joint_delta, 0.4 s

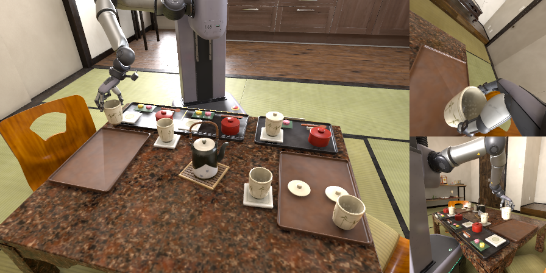R joints 39 105 106 118 41 63 -66, 324 -484 507, 0 0 -100, 28 -96 1, 65, tips 12 1 104, 20 82 107, 5 76 105, -9 36 47. Torso joints 442. Base. Camera 1300 -348 996, -79 20 -58, 26 97 -3

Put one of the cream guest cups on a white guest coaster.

R453634308641230361677485t501511500i500498501m500493499r500500500 B500500500
